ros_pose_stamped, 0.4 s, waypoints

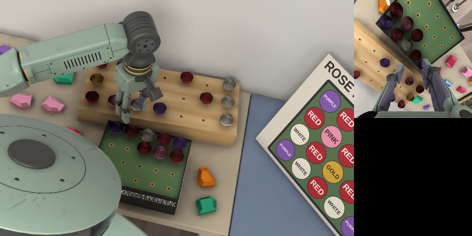R 603 125 155, 0 -1 -100, -93 36 0, 42. Base. Camera -137 -300 1261, 56 23 -79, 54 -83 13
pose: {position: {x: 0.6034, y: 0.1249, z: 0.1554}, orientation: {x: 0.565, y: -0.825, z: 0.002, w: 0.003}}
gripper: {position: 0.0422}
base: {forward: 0.0000, left: 0.0000, turn_left: 0.000}

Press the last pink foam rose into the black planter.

pose: {position: {x: 0.6433, y: 0.1941, z: 0.1443}, orientation: {x: 0.578, y: -0.816, z: 0.000, w: 0.000}}
base: {forward: -0.0001, left: 0.0001, turn_left: 0.000}
